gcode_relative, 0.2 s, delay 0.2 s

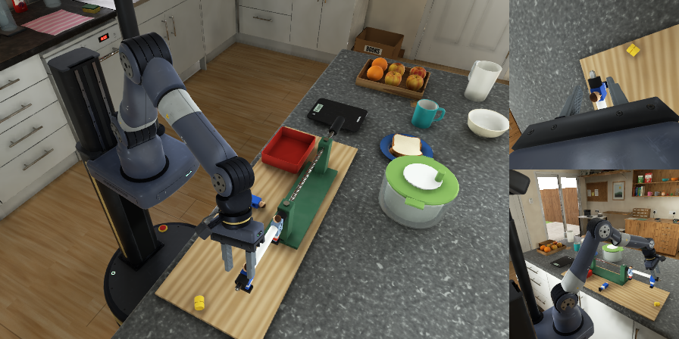R 615 -192 174, 25 -27 -93, -97 -13 -23, 48. Base. Camera 894 -537 899, -42 60 -69, 82 58 1

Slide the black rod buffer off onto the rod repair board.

G91 G1 X3.6 Y-3.3 Z-13.3
